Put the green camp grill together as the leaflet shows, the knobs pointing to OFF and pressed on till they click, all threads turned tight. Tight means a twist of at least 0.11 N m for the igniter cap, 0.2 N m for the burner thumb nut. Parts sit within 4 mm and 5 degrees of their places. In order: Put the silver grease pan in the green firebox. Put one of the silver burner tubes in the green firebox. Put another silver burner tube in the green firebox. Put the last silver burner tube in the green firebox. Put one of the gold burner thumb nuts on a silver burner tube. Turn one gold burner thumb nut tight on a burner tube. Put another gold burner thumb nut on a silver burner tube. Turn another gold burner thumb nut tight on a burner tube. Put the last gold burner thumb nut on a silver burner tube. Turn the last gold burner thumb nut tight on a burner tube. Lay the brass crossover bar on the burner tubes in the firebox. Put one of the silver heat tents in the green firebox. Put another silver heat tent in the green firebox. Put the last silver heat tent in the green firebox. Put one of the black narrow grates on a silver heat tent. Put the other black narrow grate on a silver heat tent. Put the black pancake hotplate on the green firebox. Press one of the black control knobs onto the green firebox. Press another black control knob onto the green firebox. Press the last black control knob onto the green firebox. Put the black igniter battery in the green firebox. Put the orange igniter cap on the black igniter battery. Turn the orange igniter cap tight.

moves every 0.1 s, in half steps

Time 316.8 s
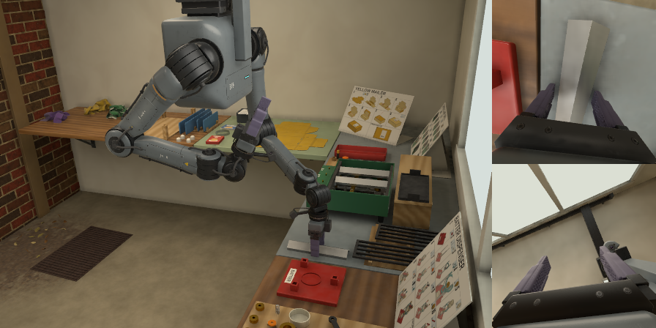C522 R511583553543411486517493598094e402613583 L556734602500600500537500593070e509641669

L501500503502500501476
hold
L501500498
hold
hold
L500500500
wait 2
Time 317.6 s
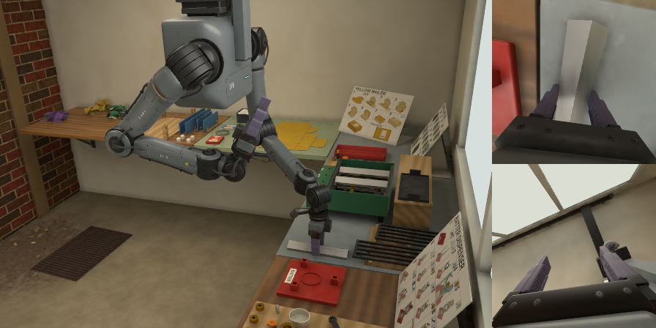C522 R511583553543411486517493598094e402613583 L556734602500600501537500593055e510641669

L500478500
L501454503
L508432511
L516420521
L531428542
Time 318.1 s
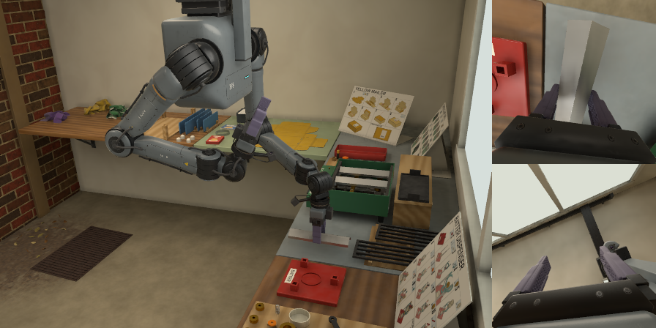C522 R511583553543411486516493598094e402613583 L558720604500600500537500593055e506641674

L544444561500500500500
L552460572500498500500
L556468574
L557472574
L556472576
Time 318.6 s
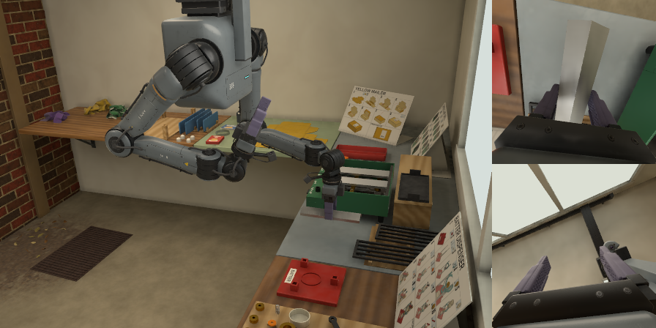C522 R511583553543411486516493598094e402613583 L572708623500600500537500593055e501641677

L557472574501498498500
L557472574
L558470577
L556470576
L557470574500498500500
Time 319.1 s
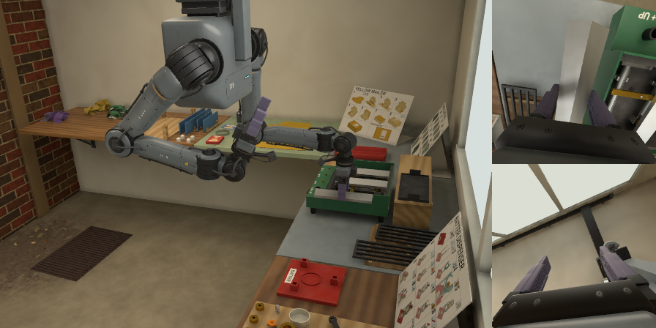C522 R511583553543411486516493598094e402613583 L588701645500600500536500593055e503641674

L557472574
L557472574
L556476574
L550500566501498498500
L539528552
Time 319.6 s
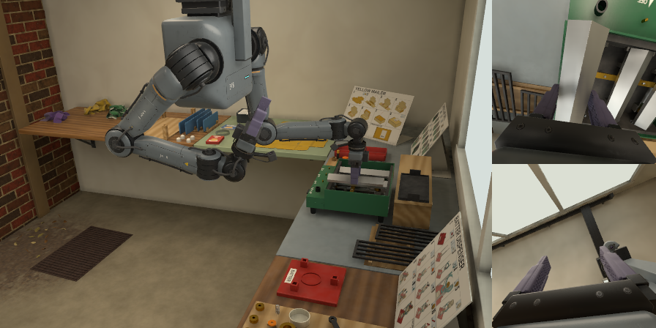C522 R511583553543411486517493598094e402613583 L604695665501600499535500594055e514641672

L521538530
L508536511
L500526500
L498512499
hold
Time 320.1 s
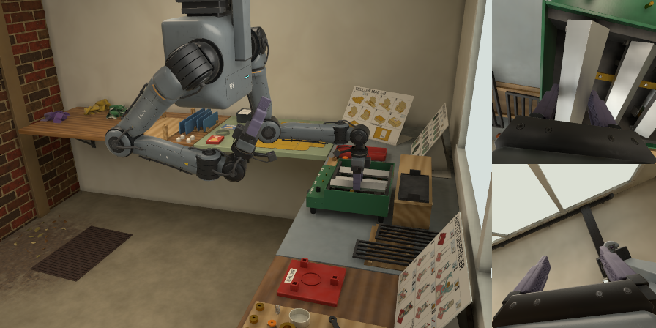C522 R511583553543411486517493598094e402613583 L606703669501600500535500594055e517640675

hold
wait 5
L501502498
L501508498499500502500
L500510500
L500510500
